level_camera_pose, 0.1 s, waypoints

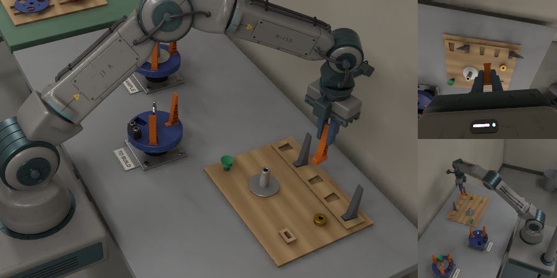R 289 925 1039, 1 100 0, 67 0 -75, 16. Base. Camera 1113, 2 67 74, 100 -4 0
R572731510501600500567500425016 B500500500

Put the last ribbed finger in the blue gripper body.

R550715518500600499591500460000 B501500500
